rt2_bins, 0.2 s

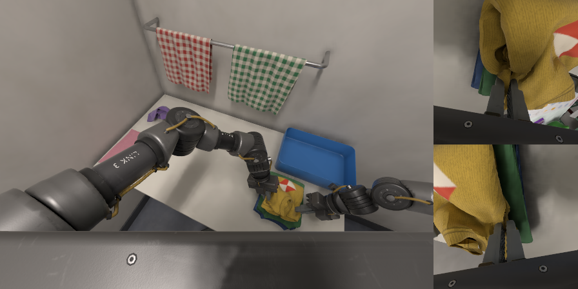R 264 -337 70, 3 48 -88, -38 -81 -45, 5. L 318 -213 70, -34 -33 -88, -34 -83 45, 6. Base. Head 0 56. Camera 121 0 758, 56 0 -83, 0 -100 0

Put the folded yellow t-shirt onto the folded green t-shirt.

0 127 127 128 127 128 129 190 128 129 128 128 128 128 189 128 128 128 128 128
